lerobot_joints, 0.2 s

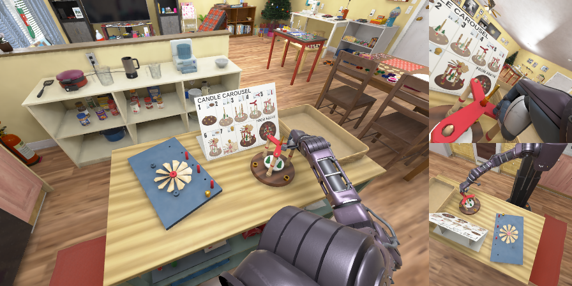R joints -30 39 53 95 30 -47 27, 279 -649 170, 26 -23 -94, 53 -78 33, 0, tips 17 36 68, 15 37 104, 5 37 63, -8 33 56, -19 33 50. Torso joints 824. Base. Head -43 44. Camera 107 -58 690, 52 -49 -70, -69 -73 0
{"j1.pos": -30.2, "j2.pos": 39.2, "j3.pos": 52.9, "j4.pos": 95.1, "j5.pos": 29.6, "j6.pos": -46.9, "j7.pos": 27.4, "grip.pos": 0, "thumb_x.pos": 17.3, "thumb_y.pos": 35.9, "thumb_z.pos": 67.8, "index_x.pos": 15.4, "index_y.pos": 37.2, "index_z.pos": 103.5, "middle_x.pos": 5.0, "middle_y.pos": 36.7, "middle_z.pos": 62.7, "ring_x.pos": -8.1, "ring_y.pos": 33.4, "ring_z.pos": 55.9, "little_x.pos": -18.8, "little_y.pos": 32.7, "little_z.pos": 50.1, "t1.pos": 824.3, "forward.pos": 0.0, "left.pos": 0.0, "turn_left.pos": 0.0, "pan.pos": -43.3, "tilt.pos": 44.1}

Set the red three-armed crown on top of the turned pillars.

{"j1.pos": -30.2, "j2.pos": 38.5, "j3.pos": 52.5, "j4.pos": 95.0, "j5.pos": 29.3, "j6.pos": -46.8, "j7.pos": 27.4, "grip.pos": 0, "thumb_x.pos": 17.4, "thumb_y.pos": 36.7, "thumb_z.pos": 67.8, "index_x.pos": 14.4, "index_y.pos": 40.2, "index_z.pos": 104.5, "middle_x.pos": 5.0, "middle_y.pos": 36.7, "middle_z.pos": 62.6, "ring_x.pos": -8.0, "ring_y.pos": 33.4, "ring_z.pos": 55.8, "little_x.pos": -19.0, "little_y.pos": 32.2, "little_z.pos": 50.7, "t1.pos": 823.8, "forward.pos": 0.0, "left.pos": 0.0, "turn_left.pos": 0.0, "pan.pos": -43.3, "tilt.pos": 44.1}
